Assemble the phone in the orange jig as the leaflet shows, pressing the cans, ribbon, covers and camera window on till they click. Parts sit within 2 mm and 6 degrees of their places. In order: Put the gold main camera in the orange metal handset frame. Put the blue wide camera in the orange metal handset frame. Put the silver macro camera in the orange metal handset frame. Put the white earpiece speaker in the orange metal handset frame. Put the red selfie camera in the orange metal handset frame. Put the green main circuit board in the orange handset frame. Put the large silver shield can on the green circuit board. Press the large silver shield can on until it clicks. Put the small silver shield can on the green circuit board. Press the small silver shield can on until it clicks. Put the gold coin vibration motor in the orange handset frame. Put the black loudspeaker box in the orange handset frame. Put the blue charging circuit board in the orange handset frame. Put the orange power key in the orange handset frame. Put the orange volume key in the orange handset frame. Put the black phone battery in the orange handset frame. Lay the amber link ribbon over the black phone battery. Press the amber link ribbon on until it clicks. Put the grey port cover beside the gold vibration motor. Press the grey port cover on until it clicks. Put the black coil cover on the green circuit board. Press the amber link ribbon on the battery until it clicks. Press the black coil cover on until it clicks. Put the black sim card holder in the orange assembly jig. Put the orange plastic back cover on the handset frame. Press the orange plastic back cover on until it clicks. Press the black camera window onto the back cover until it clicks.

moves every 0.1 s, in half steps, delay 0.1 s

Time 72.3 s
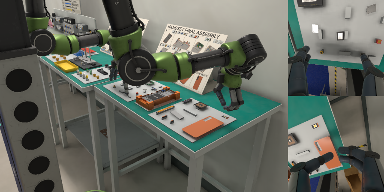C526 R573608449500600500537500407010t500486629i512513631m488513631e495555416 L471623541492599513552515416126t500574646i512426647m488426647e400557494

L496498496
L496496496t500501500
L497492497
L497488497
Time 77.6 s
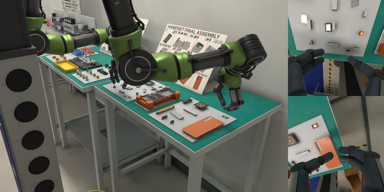C526 R573608449500600500537500407010t500486629i512513631m488513631e495555416 L472620531495600507558509419051t500534632i512467635m488466635e395556491

L505504483496494496500t500490499i500509499m500510499
L506504481496494496500t500488499i500513499m500513499
L506504481496496496500t500498499i500502499m500502499
L505508483496496496500t500493497i500505498m500505498
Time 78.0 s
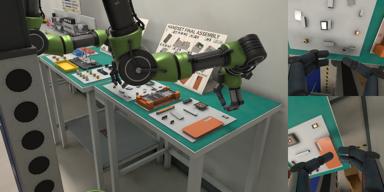C526 R573608449500600500537500407010t500486629i512513631m488513631e495555416 L474621528497600504561505421026t500521630i512478631m488478631e394556491

L505516483496494496500t500496500i500505500m500505500
L505526483496494496500t500494498i500505499m500505499
L505534483496496496500t500499502i500502501m500502501
L504532487497496497500t500498500i500502500m500502500
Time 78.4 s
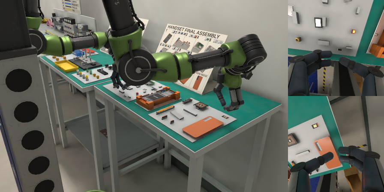C526 R573608449500600500537500407010t500486629i512513631m488513631e495555416 L475623525498600502563502422014t500515628i512484630m488484630e393556491

L502526491t500494497i500505498m500505498
L501514496t500499500i500501500m500501500
Lt500502502i500500501m500500501
Lt500504503
